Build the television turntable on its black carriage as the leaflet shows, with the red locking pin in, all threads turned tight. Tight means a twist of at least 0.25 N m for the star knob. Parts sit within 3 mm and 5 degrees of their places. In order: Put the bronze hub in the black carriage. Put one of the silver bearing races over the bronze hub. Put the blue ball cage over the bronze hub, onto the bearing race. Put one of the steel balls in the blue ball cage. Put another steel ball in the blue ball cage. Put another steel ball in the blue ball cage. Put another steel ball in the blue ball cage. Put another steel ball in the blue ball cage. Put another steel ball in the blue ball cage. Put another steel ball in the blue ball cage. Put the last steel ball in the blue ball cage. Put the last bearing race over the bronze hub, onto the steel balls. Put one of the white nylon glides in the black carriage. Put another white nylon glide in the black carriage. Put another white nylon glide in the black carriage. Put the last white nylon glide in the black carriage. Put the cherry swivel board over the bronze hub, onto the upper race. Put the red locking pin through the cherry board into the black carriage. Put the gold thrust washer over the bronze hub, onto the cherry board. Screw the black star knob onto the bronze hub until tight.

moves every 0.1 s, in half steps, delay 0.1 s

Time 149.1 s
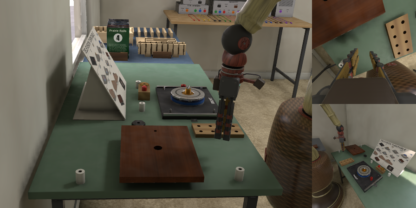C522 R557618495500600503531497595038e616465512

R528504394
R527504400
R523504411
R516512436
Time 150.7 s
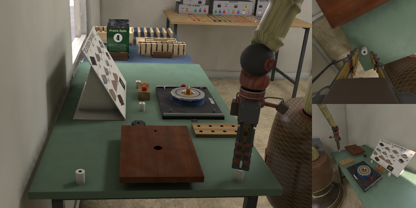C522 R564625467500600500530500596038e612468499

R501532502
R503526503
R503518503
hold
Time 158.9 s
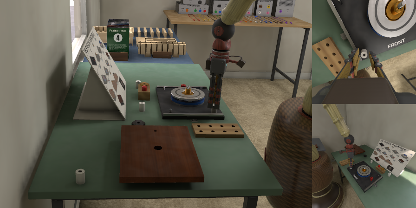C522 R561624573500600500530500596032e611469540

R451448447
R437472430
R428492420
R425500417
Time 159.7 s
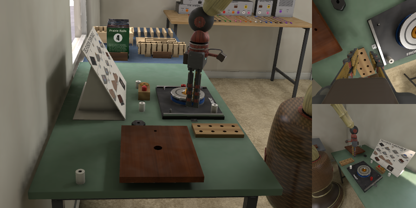C522 R536614546501600501530498596038e604468528

R425504417
R425504417
R427504418
R425504419
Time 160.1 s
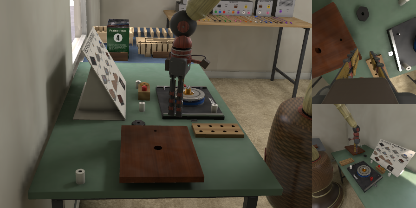C522 R520615528501600501530499596038e593472522

R425502419
R424502418
R427504418
R427504418
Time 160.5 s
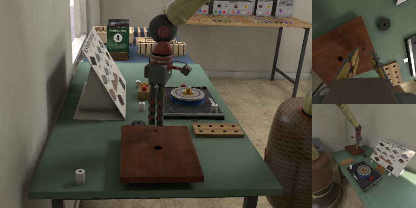C522 R504616511501600501530499596038e582478515

R427504418
R427504418
R425502419
R426502421
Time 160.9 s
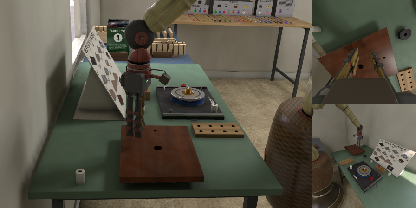C522 R488617494501600501530499595038e571486507

R426502421
R428502420
R427502418
R428502420
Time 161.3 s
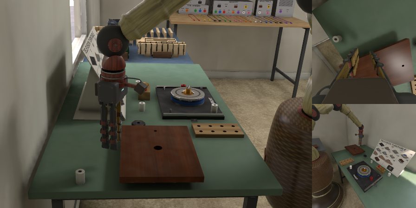C522 R472618477501600501530499596038e561497498

R432502424
R440504433497500503500
R459512453
R479518476
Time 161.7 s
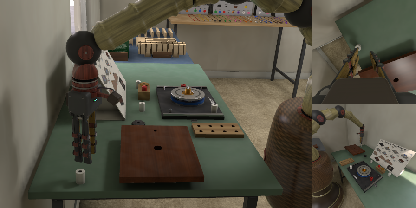C522 R457620461501600501530499595038e551512489

R495512494
R500500500
hold
hold
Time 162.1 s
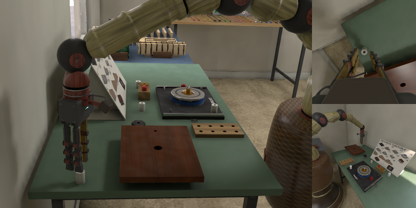C522 R454623457500600500530500596038e549517488

hold
hold
R504496502
R505494503
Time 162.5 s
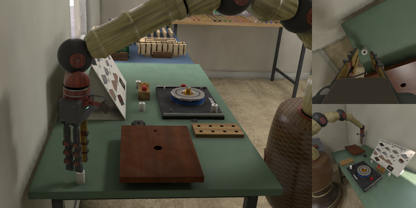C522 R454623457500600500530500596038e549517488

hold
hold
hold
R501510502
R501524502
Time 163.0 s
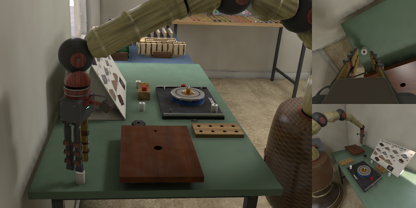C522 R454623457500600500530500596038e549517488

R503534503
R503532503
R503524503
R504516502
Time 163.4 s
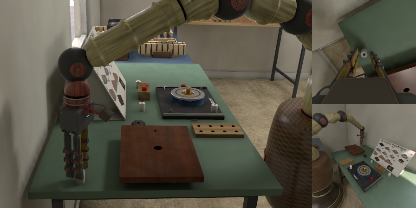C522 R454629458500600500530500596038e547520487

R504506502
hold
hold
R504496502500500500475
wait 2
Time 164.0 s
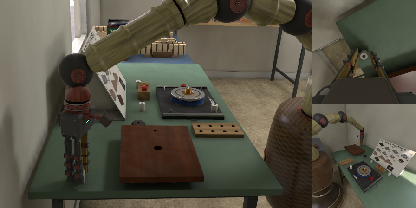C522 R454632458500600500530500596038e547522487

hold
hold
hold
hold
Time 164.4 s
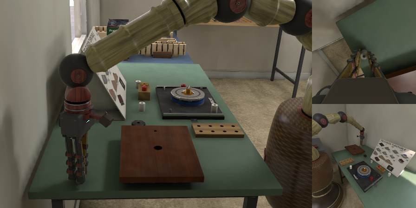C522 R454632458500600500530500596022e547522487

hold
hold
hold
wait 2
R503468503
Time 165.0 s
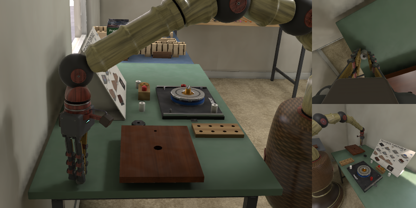C522 R454632458500600500530500596021e547522487

R507440508
R515420524
R529424546
R542442572
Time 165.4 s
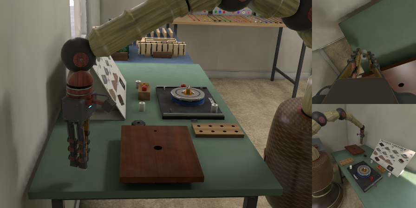C522 R456621461499600500530500596021e550515489

R550466592
R558488601
R559492602
R559494602
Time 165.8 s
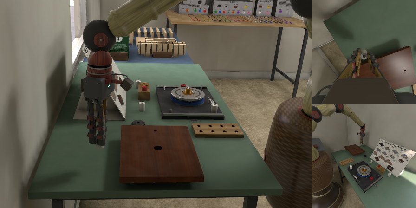C522 R466615479499600499530501595021e558500499

R559494602
R561496604
R558494603
R559494602
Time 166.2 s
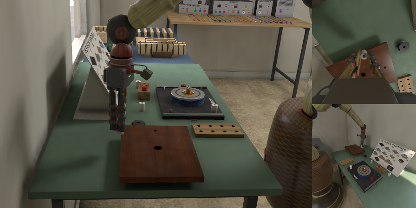C522 R479615501499600499530501596021e566490509

R559494602
R561496604
R558496603
R559496602
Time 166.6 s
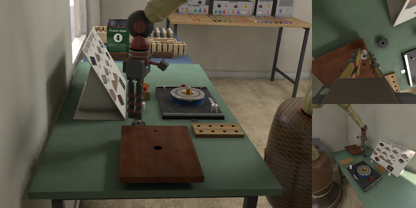C522 R491615522499600499530501596021e574483519

R559494602503500500500
R561494604
R561496604
R558496603
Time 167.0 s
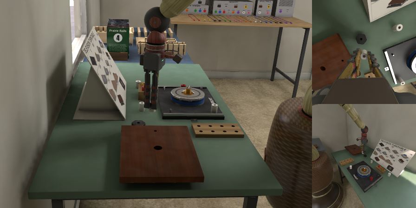C522 R503615543499600500530501596021e582479528

R558496603
R555494598
R552498587
R537508564
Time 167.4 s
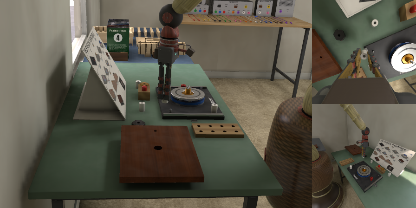C522 R514614564499600499530501596021e588476537

R521518537
R507514515
hold
R502496499
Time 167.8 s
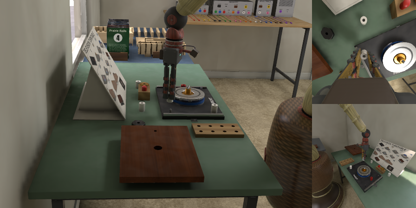C522 R518617571500600500530500596021e589477541

hold
hold
hold
hold
R500498500
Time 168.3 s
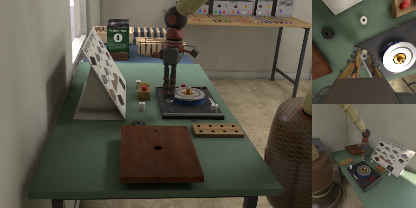C522 R518617571499600500530500596021e589477541

hold
hold
hold
R507512499
R510528499
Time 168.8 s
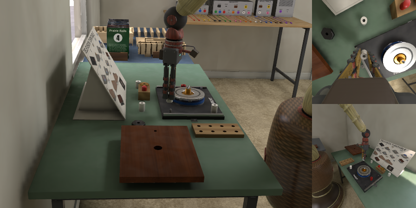C522 R518618571499600500530500596021e589477541

R511534498
R507528499
R506522500
R503518500
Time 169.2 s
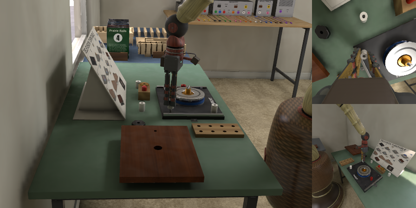C522 R519625570500600500530500596021e587479542

R503516500
R502516499
hold
hold
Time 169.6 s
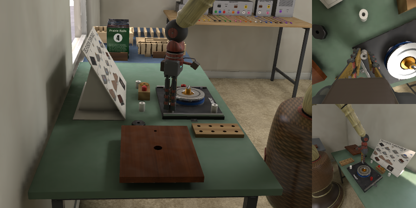C522 R519629570500600500530500596021e585481543

R503496500
hold
R503498500500500500510
hold
hold
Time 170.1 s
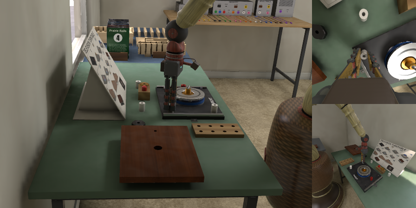C522 R520629570499600500530500596021e584482543

hold
hold
hold
hold
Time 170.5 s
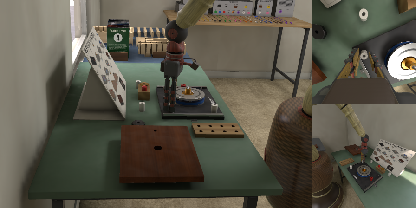C522 R520629570500600500530500596032e584482543

hold
R498476501
R491456505500500500507
R472450511500502500500
R452462518500504500500
